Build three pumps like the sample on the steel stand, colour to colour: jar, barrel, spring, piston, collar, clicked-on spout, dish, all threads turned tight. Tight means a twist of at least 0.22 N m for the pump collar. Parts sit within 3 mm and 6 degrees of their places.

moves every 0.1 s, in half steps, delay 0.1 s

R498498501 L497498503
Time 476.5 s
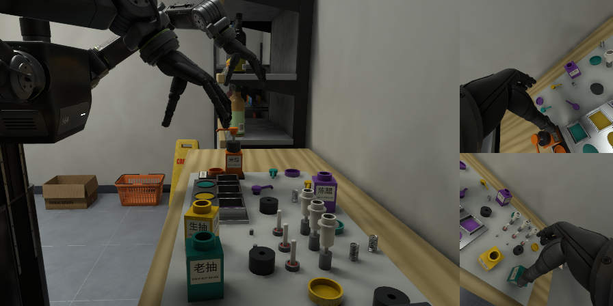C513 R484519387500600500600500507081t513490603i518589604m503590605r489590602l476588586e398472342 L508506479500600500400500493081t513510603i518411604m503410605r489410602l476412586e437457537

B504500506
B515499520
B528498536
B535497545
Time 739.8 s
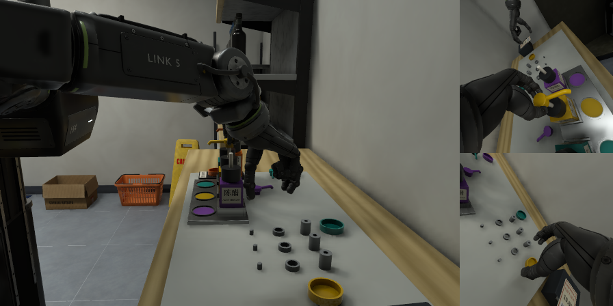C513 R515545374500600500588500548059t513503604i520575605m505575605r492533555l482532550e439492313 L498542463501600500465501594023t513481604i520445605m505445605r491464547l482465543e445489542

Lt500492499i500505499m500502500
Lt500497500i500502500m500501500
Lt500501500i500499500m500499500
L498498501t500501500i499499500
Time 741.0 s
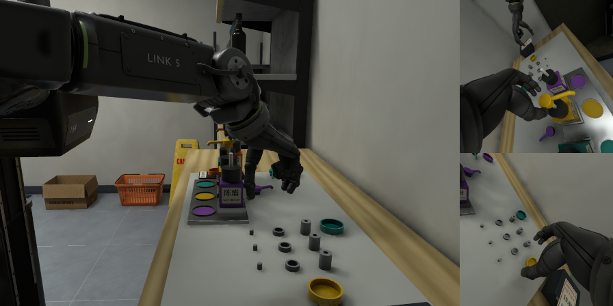C513 R515545374500600500588500548059t513503604i520575605m505575605r492533555l483532550e439492313 L498538463501600500465501594033t513483604i520438606m505438605r491466551l482467547e445487542

Lr500500502l501500503
hold
L496498501t500494500i500507500m500506500r500500504l500500502
L492498500t500489500i500513500m500512500
L490498499502500501500t500488500i500513500m500512500r500500502
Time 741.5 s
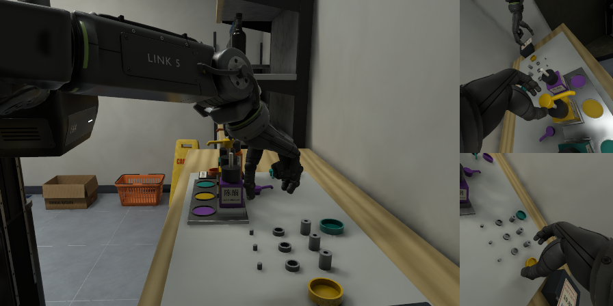C513 R515545374500600500588500548059t513503604i520575605m505575605r492533555l482532550e439492313 L498538463501600500465501594028t513481605i520441606m505441605r492466554l482467550e444487542

Lt500494499i500505499m500503499
Lt502478491i498512495m499510495r500500498l500500499
Lt500498500i500501500m500502500r500499500l500500501
L498500501t501487496i499508498m499508498r500500499l500500499e503496495
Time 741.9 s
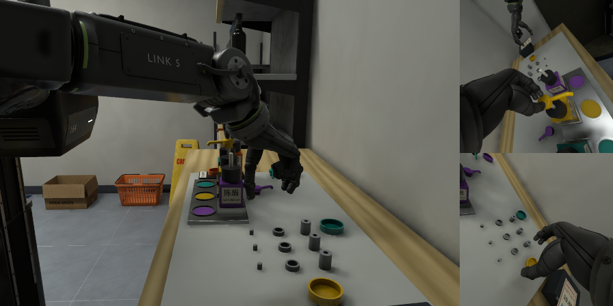C513 R515545374500600500588500548059t513503604i520575605m505575605r492533555l482532550e439492313 L497538462500600500465500593000t513464601i519454604m505452603r492466555l482467549e444487542

L498504501t502487494i499509497m500507497r500500497l501500498e503496495
L498508501t500503501i501500500m500499500r500500501l501500500
L499510502t499508503i501496501m501496502l500500501
L501510502r500500502
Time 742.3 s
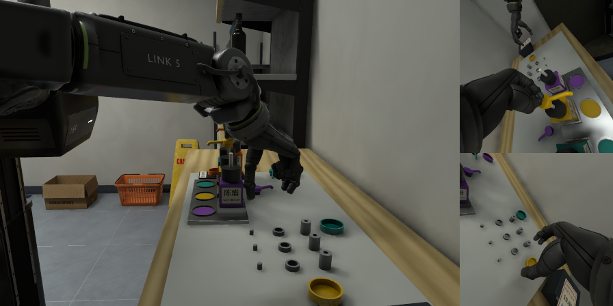C513 R515545374500600500588500548059t513503604i520575605m505575605r492533555l483532550e439493313 L497539462500600500465500594000t513461601i519455604m505456602r492466553l482467548e444486542

L501512504m500498502
L501518504t500505502
L501522504t500505502i501497502m500498502
L501524502499500502500t500506502i501496502m500497502
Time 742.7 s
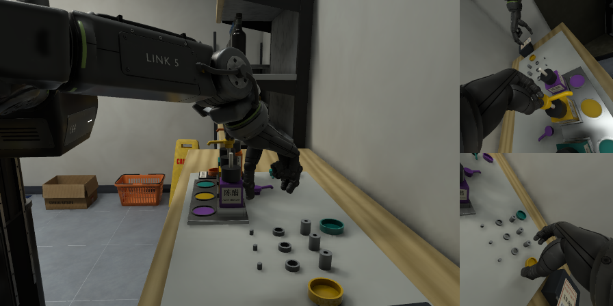C513 R515545374500600500588500548059t513503604i520575605m505575605r492533555l482532550e439492313 L498540463501600500465500593000t512466603i519454604m505453604r492466555l482467550e445487542

Lt500507502
Li501495501
Lt500508502i501494501m500496502
Lt500509502
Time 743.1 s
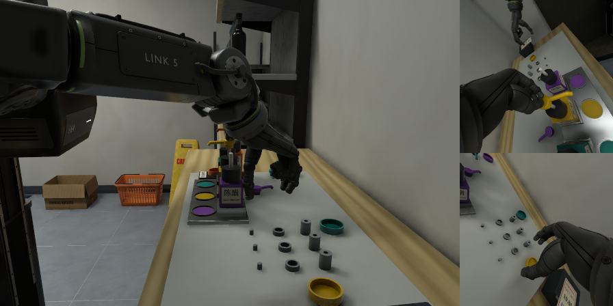C513 R515545374500600500588500548059t513503604i520575605m505575605r492533555l482532550e439492313 L498540462501600500464501593000t512467604i519454604m505454604r492466555l482467550e445487542

Li501493502m500495502
Lt500509503i502493503m500494503
Lt500510503i502492503
L499520504m501494503
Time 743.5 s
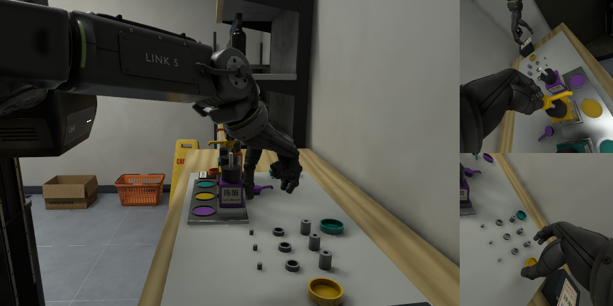C513 R515545374500600500588500548059t513503604i520575605m505575605r492533555l483532550e439492313 L498540463501600500464501593001t513466603i520453605m505452605r492466555l482467550e445487542

L499518504t500512503i502492502
L499516504t500512503
L497514503t500513502i501492501
Lt500512502
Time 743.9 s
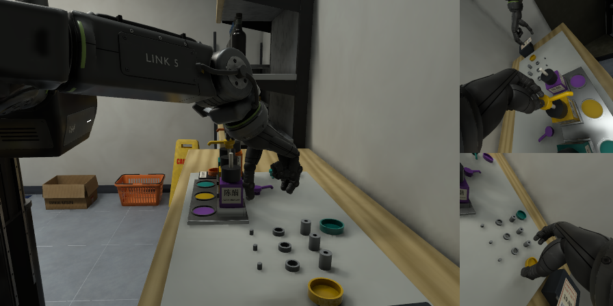C513 R515545374500600500588500548059t513503604i520575605m505575605r492533555l482532550e439492313 L498540463500600500464500593006t513469605i521449606m505452605r492466555l482467550e445487542

L497512503i499502499
L497510503i499505499m500493503
L495508503i499506499
L496506501t500506501
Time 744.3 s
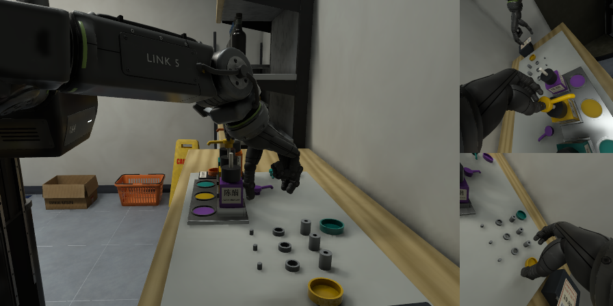C513 R515545374500600500588500548059t513503604i520575605m505575605r492533555l482532550e439493313 L498540463500600500464500593011t513474605i520449606m505453605r492466555l482467550e445487542

L496504501t500504501m500493503
L494502500t500502501m501493503
Lt501500500m501493503
L494500500t500494499
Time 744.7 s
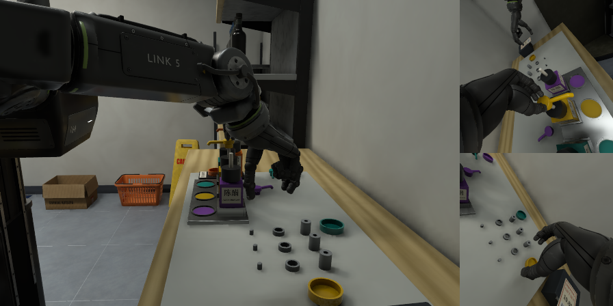C513 R515545374500600500588500548059t513503604i520575605m505575605r492533555l483532550e439493313 L498539462500600500465500593015t512478606i520451605m505449606r492466555l482467550e444487542

L496498501t500493498m500497501
L498494501m500499501
L498492501m500501500
Lm500503499
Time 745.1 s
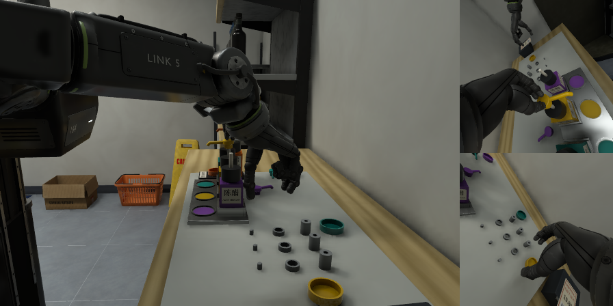C513 R515545374500600500588500548059t513503604i520575605m505575605r492533555l482532550e439493313 L498539462500600500465500593010t513471605i520451605m506446607r492466555l482467550e444487542

Lm500505498
hold
hold
L494500500500512500500t500505500i500495500m500496499
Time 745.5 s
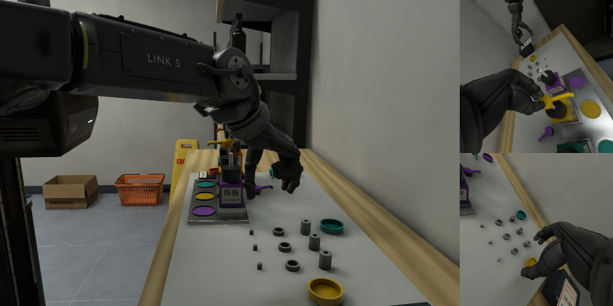C513 R515545374500600500588500548059t513503604i520575605m505575605r492533555l482532550e439493313 L497538462500600500465500594007t513470604i520451605m506451606r492466555l482467550e444487542

L487500501500524500500
L484500500500534500500
L482500499500536500500
L482502499500538500500e510514494
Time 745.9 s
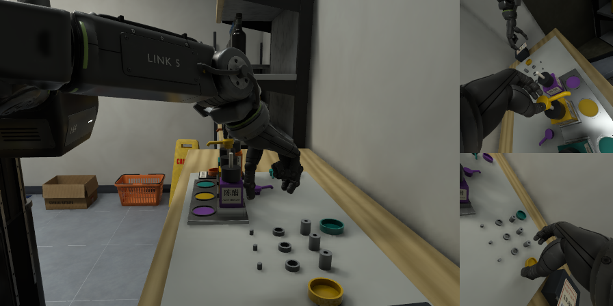C513 R515545374500600500588500548059t513503604i520575605m505575605r492533555l482532550e439493313 L496538462500600500478500597016t512475604i520447605m506447605r492466555l482467550e445489542

L482502499500538500500e510510492
L482502499500538500500e513510489
L484502500500536500500e513512489
L487508501500524500500e510512492
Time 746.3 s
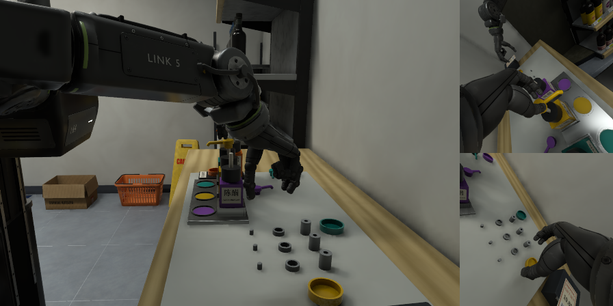C513 R515545374500600500588500548059t513503604i520575605m505575605r492533555l482532550e439493313 L493539462500600500500500600016t513475604i520446605m506446605r492466555l482467550e447491541

L494518500e508510494
L498522501
L502520501
L505512503
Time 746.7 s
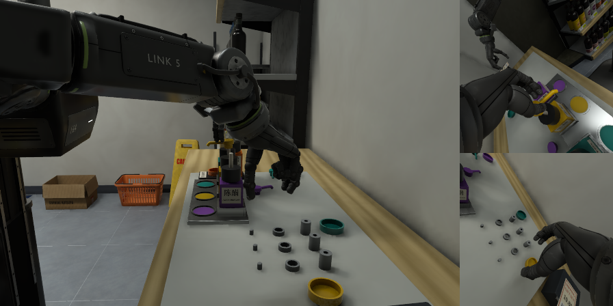C513 R515545374500600500588500548059t513503604i520575605m505575605r492533555l483532550e439493313 L492542462500600500508500600016t513475604i520446605m506446605r492466555l482467550e448492540

L507504504
L509500504
L509498504
L505500503
